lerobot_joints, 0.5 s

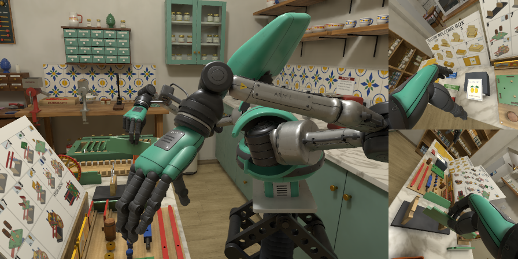R joints 72 26 -40 88 94 -84 -46, 524 -17 1051, 11 23 -97, -10 97 22, 2, tips 15 38 124, 24 55 125, 6 55 126, -10 42 56, -22 42 51. L joints 77 143 -50 125 93 -75 47, 235 567 1130, 1 0 -100, -57 -82 0, 96, tips 15 12 123, 21 -106 124, 4 -106 125, -13 -107 122, -28 -104 102. Torso joints 231. Base. Camera 105 936 1366, 19 -95 -25, -98 -20 2
{"right_j1.pos": 72.2, "right_j2.pos": 26.5, "right_j3.pos": -40.3, "right_j4.pos": 88.4, "right_j5.pos": 94.3, "right_j6.pos": -84.3, "right_j7.pos": -46.3, "right_grip.pos": 3, "right_thumb_x.pos": 15.1, "right_thumb_y.pos": 37.8, "right_thumb_z.pos": 124.0, "right_index_x.pos": 23.8, "right_index_y.pos": 55.2, "right_index_z.pos": 125.4, "right_middle_x.pos": 6.4, "right_middle_y.pos": 55.3, "right_middle_z.pos": 125.5, "right_ring_x.pos": -10.1, "right_ring_y.pos": 42.2, "right_ring_z.pos": 56.1, "right_little_x.pos": -22.0, "right_little_y.pos": 42.1, "right_little_z.pos": 50.8, "left_j1.pos": 77.4, "left_j2.pos": 143.2, "left_j3.pos": -49.7, "left_j4.pos": 124.9, "left_j5.pos": 93.3, "left_j6.pos": -75.1, "left_j7.pos": 47.2, "left_grip.pos": 100, "left_thumb_x.pos": 15.1, "left_thumb_y.pos": 12.0, "left_thumb_z.pos": 123.1, "left_index_x.pos": 21.1, "left_index_y.pos": -105.7, "left_index_z.pos": 124.2, "left_middle_x.pos": 4.0, "left_middle_y.pos": -106.3, "left_middle_z.pos": 125.3, "left_ring_x.pos": -12.5, "left_ring_y.pos": -106.9, "left_ring_z.pos": 121.6, "left_little_x.pos": -28.2, "left_little_y.pos": -104.4, "left_little_z.pos": 102.2, "t1.pos": 230.8, "forward.pos": 0.0, "left.pos": 0.0, "turn_left.pos": 0.0}

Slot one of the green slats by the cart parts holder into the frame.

{"right_j1.pos": 56.5, "right_j2.pos": 43.0, "right_j3.pos": -27.2, "right_j4.pos": 97.5, "right_j5.pos": 94.3, "right_j6.pos": -71.5, "right_j7.pos": -45.3, "right_grip.pos": 0, "right_thumb_x.pos": 16.9, "right_thumb_y.pos": 50.5, "right_thumb_z.pos": 119.6, "right_index_x.pos": 22.3, "right_index_y.pos": 49.6, "right_index_z.pos": 123.1, "right_middle_x.pos": 5.9, "right_middle_y.pos": 49.3, "right_middle_z.pos": 122.9, "right_ring_x.pos": -10.6, "right_ring_y.pos": 41.7, "right_ring_z.pos": 56.7, "right_little_x.pos": -21.6, "right_little_y.pos": 42.1, "right_little_z.pos": 50.7, "left_j1.pos": 77.3, "left_j2.pos": 143.2, "left_j3.pos": -49.7, "left_j4.pos": 124.9, "left_j5.pos": 93.3, "left_j6.pos": -75.1, "left_j7.pos": 47.2, "left_grip.pos": 100, "left_thumb_x.pos": 15.1, "left_thumb_y.pos": 12.0, "left_thumb_z.pos": 123.1, "left_index_x.pos": 21.1, "left_index_y.pos": -105.7, "left_index_z.pos": 124.2, "left_middle_x.pos": 4.0, "left_middle_y.pos": -106.3, "left_middle_z.pos": 125.3, "left_ring_x.pos": -12.5, "left_ring_y.pos": -106.9, "left_ring_z.pos": 121.6, "left_little_x.pos": -28.2, "left_little_y.pos": -104.4, "left_little_z.pos": 102.2, "t1.pos": 230.8, "forward.pos": -0.1, "left.pos": 0.0, "turn_left.pos": 0.0}
